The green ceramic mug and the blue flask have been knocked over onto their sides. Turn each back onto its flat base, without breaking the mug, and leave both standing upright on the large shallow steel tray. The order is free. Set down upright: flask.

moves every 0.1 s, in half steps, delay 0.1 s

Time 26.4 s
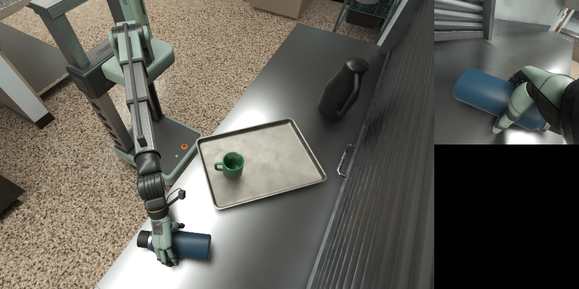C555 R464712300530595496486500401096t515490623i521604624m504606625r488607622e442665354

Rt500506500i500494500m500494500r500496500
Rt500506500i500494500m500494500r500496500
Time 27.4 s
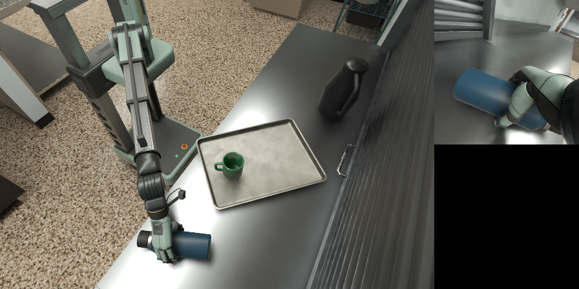C555 R464712299530595496486500401075t515502624i521592625m504592626r488591622e442665354

Rt502539495i500478499m500489499r500495500
R502496500r500495500
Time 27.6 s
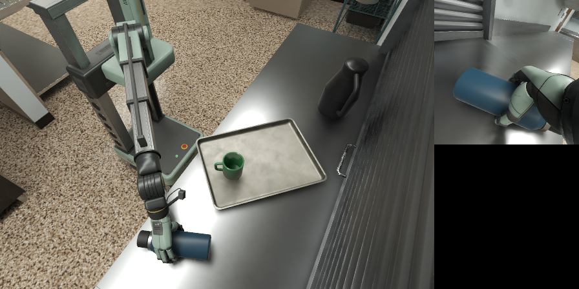C555 R464712299530595496486500401072t515504624i521591625m504591625r488590622e442665354

R504484503i500477499m500489499
R509468504499498504500
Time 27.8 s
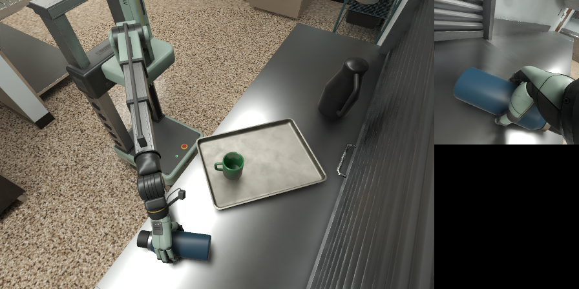C555 R464712299530595496486500401071t516504624i521591625m504591625r488590622e442665354

R530446514498496510500m501489499
R554428525496494520500
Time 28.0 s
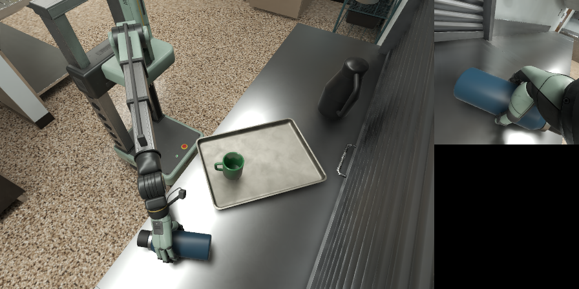C555 R464710300530595496487500401071t516504625i521591625m504590625r488590622e442664354

R588418540494490529500
R614418551492488539500
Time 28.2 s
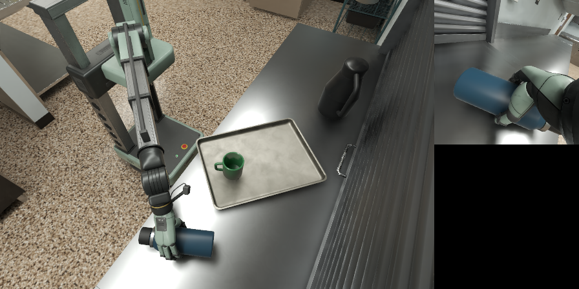C555 R468705301525597496488499401071t516504625i521591625m504591625r488590622e445660355

R633420561491484547500
R641428568490484551500
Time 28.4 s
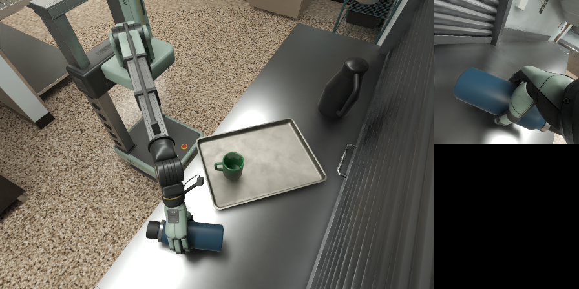C555 R476699305516599494492496400071t516504625i521591625m504591625r488590622e454654358

R643432573490484553500
R640438578492484553500
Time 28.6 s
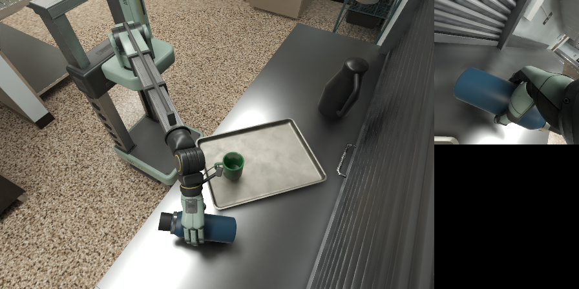C555 R486694310503600492497492400071t516504625i521591625m504590625r488590622e467649363

R635444581492482553500
R628448586492482553500
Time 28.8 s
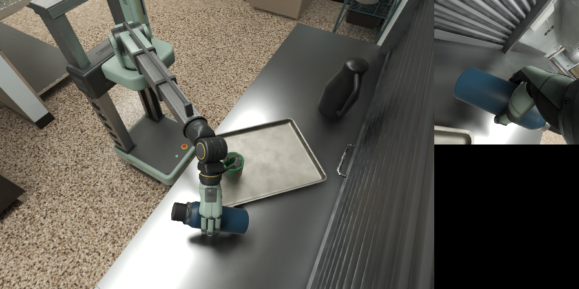C555 R495690315489599490502490401071t516504625i521591625m504590625r488590622e481646368

R621456589492482553500
R614462594490482553500
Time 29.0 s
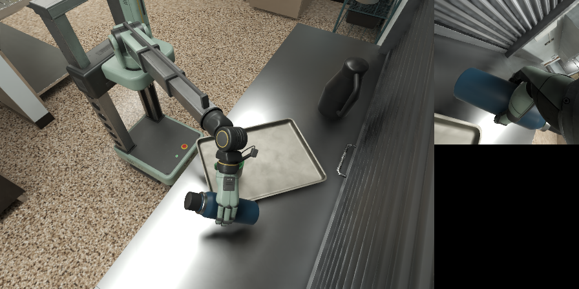C555 R504686322477596487508488401071t516504625i521591625m504590625r488590622e493643374

R607470598490484553500t500537494
R600476605490484553500
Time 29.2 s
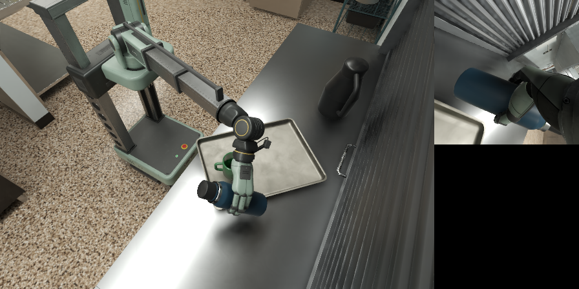C555 R512684328464592483514487402071t516504625i521591625m504590625r488590622e505642381

R591482609491484555500
R584488614491482555500
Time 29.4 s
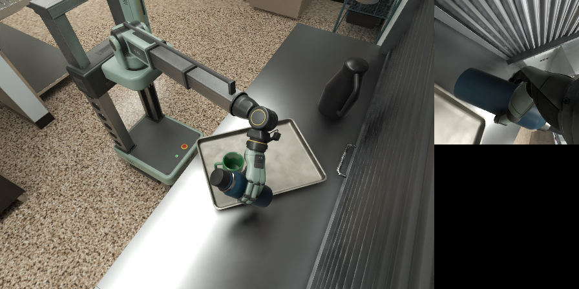C555 R519682336453586479520487403071t516505624i521591625m504590625r488590622e515643389

R575494619492482553500
R568500621492482553500
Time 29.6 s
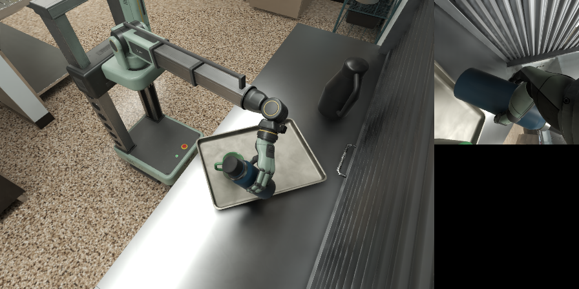C555 R525681344442577474526488404071t516505624i521591625m504591625r488590622e524645398

R561506626492484553500
R554512629492484553500
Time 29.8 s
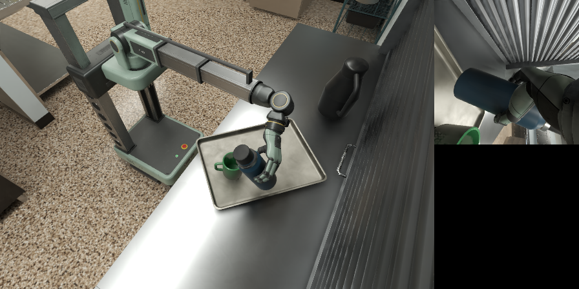C555 R530681353434568470532490406071t516505624i521591625m504591625r488590622e531648407

R550518630492484553500
R544522629492484551500t499537495r501494500
